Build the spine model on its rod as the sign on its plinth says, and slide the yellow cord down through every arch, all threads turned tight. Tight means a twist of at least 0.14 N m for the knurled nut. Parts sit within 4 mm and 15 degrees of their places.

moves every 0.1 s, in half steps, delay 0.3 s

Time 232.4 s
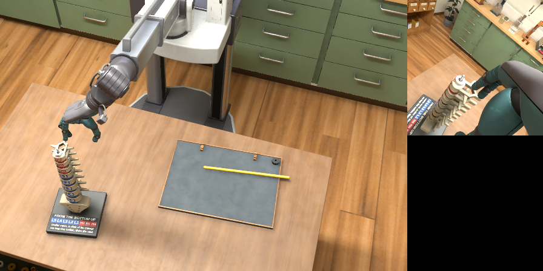C553 R424803475501599487400502510063t515509622i524590623m506583623r492532578l482533571e452762505

R596542528503480501500t500506500i500491500
R595542529503476501500t500506500i500497500
R595544529503472501500t499500500i500498500
R595544529503470501500t499500500i500499500
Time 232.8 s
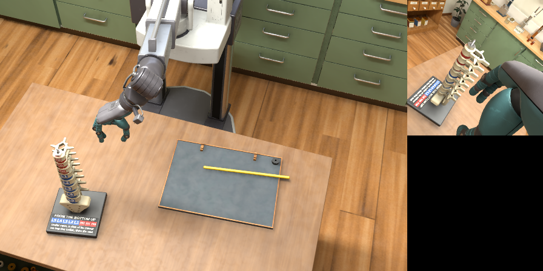C553 R445812481501599487400501502045t515516622i524577623m506575623r492532578l482533571e470770513

R595546529503468501500t500499500
R594544527503466501500t501505499i500497500m500498500r500499498l501499499
R594546527504466500500t500502500i500499500m500500501r500500499l501500500
R594546527505464502500t500502500m500501500
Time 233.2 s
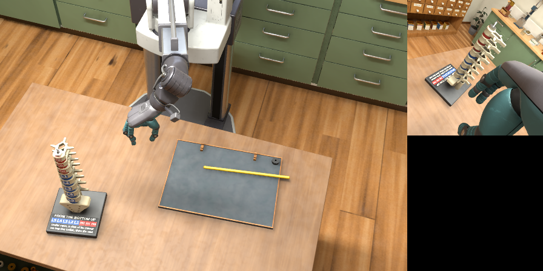C553 R466821487502599489402500481040t515519622i524574623m506574623r492532578l482533571e487779524

R592546528504464502500i500501500m500501500
R592548528503462501500
R594548527503462501500
R594548527503464501500
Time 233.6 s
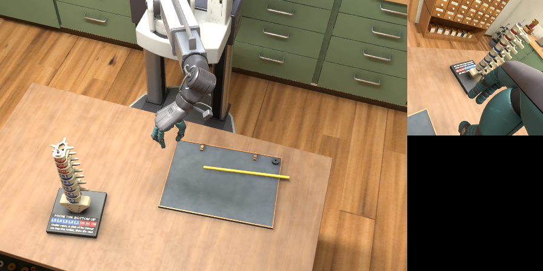C553 R487831493502600493410499457037t515521622i524573623m506574623r492532578l482532570e501787534

R594548527503464501500
R592548528504464500500
R592548528504466500500
R593548526503468501500
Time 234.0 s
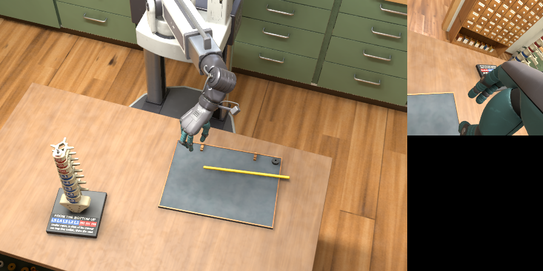C553 R507841499502600495424498435037t515521622i524573623m506574623r492532578l482532570e514796544

R593550526503468501500
R592550528503470501500
R592550528503472501500
R591552527503476501500
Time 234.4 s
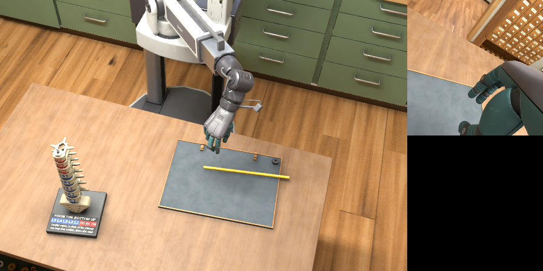C553 R527852505501600498443499418037t515521622i524574623m506574623r492532578l482532570e526805552

R590554525502480499500
R590556525502486499500
R588556526502490499500
R586558527
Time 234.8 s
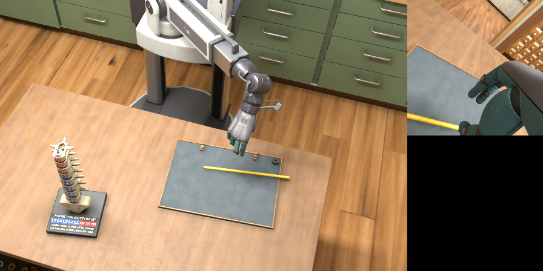C553 R547863511500600499459499409037t515521622i524574623m506574623r492532578l482532570e539813558

R581558525
R569554521
R553548516
R534538511
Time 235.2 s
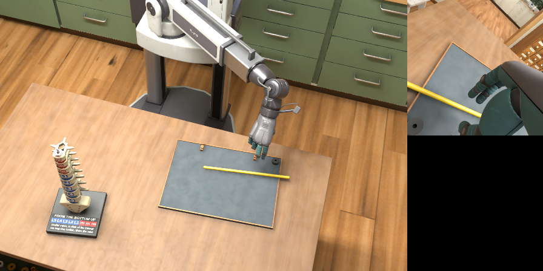C553 R566875517499600500465500406037t515521622i524574623m506574623r492532578l482532570e554823562

R519526505
R507514501
hold
hold
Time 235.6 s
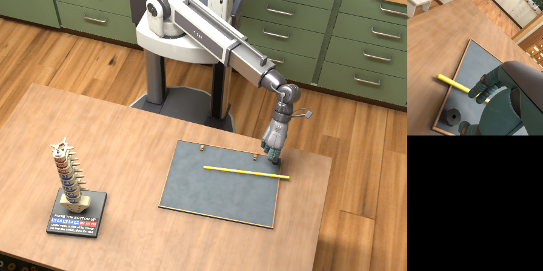C553 R576884520499600500465500406037t515521622i524574623m506574623r492532578l482532570e564832565

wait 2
R499510498t500502500i500498500m500498500
R500522500t500505499i500496500r500499499l500500499
R502532499t500502500i500498500m500499500r499500500l500500501
R500534500m500499500l500500501
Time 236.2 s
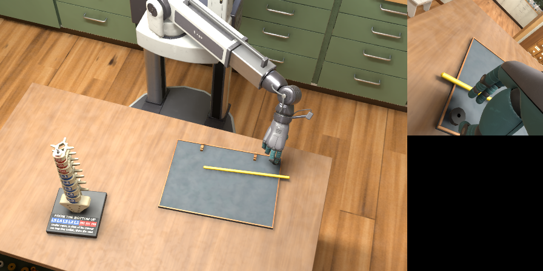C553 R577886520500600500465500406037t515521622i524574623m506574623r492532578l482532570e565833565

R500528500
R499516498
R497508499l501500500
R497502499
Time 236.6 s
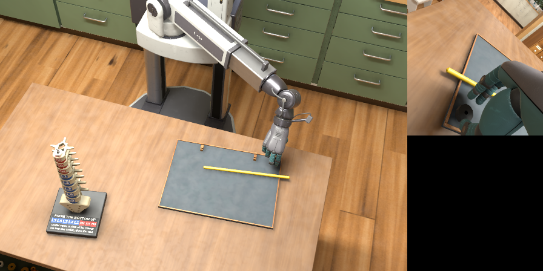C553 R578892520500600500465500406033t515524622i524571623m506572623r491532578l482532571e566838565

hold
hold
Rt500504500i500495500m500497500
Rt500505500i500494500m500495500
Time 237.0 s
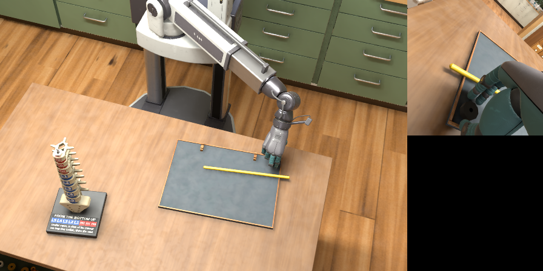C553 R578894520500600500465500406033t515524622i524571623m506572623r491532578l482532571e566840565

Rt500505500i500493500m500495500
Rt500505500i500493499m500495500
Rt500502500i500493499m500495500
Rt500500499i500499500m500495500
Rt501505499i499499500m500499500
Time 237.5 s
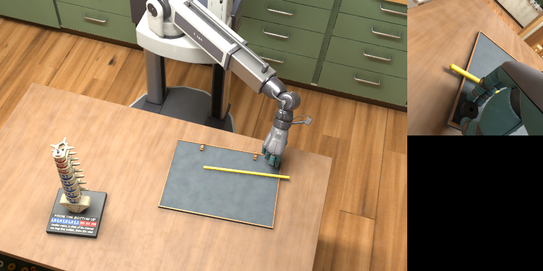C553 R578894520500600500465500406024t515527622i524566623m506567623r491532578l482532571e566840565

Rt501511497i499497500m500498499r501499497l501500498
Rt501512497i499496499m500498498r501499496l502499496
Ri499495499m500496498
R497492499i499493499m500495498r500499496l502499496
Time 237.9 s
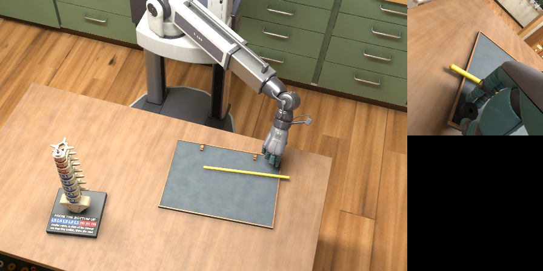C553 R578894520500600500465500406023t515526622i524564623m506564624r491532578l482532571e566840565

R496482498r500499496l502499496
R491466496r500499496
R483448494i499494499r500499496l501499496
R468432488r500499496
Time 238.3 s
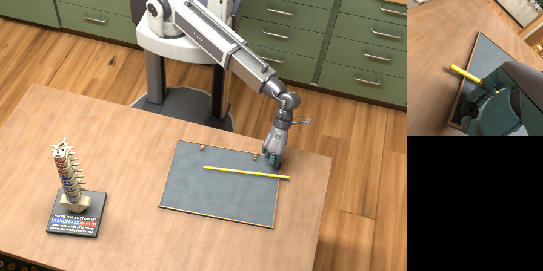C553 R578893520500600500465500406021t515529622i524564623m506566623r492531575l483531566e566840565

R449422483
R433418478r500499496l500501498
R424420476500496500500t502512497m500495498r500499496
R418424473500492500500t502513497i499494499m500494498r500499496l500501498
